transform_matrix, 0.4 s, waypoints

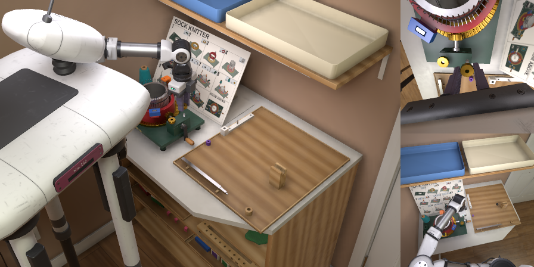R 655 21 138, -1 0 -100, 100 0 -1, 27. Base. Camera -428 -785 1179, 62 42 -66, 55 -84 -2
matrix: -0.003 1.000 -0.007 0.655 1.000 0.003 0.003 0.021 0.003 -0.007 -1.000 0.138; gripper: 0.027
base: 0.000 0.000 0.000

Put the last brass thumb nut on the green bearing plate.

matrix: -0.008 1.000 -0.007 0.655 1.000 0.008 0.004 0.021 0.004 -0.007 -1.000 0.126; gripper: 0.000
